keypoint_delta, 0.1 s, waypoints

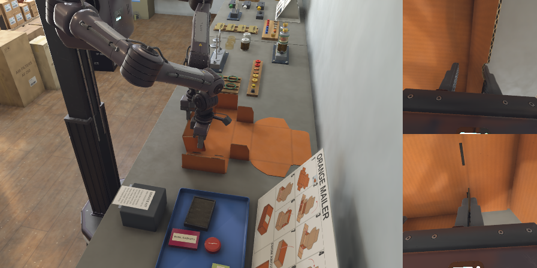R 6 799 949, -8 100 2, -22 0 -98, 2. L -20 812 1109, -1 100 1, -98 -1 19, 38. Base. Camera 851, 1 62 79, 100 -1 0

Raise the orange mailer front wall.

R498504500500499495502499504 L500500500538501492463500507 B500500500
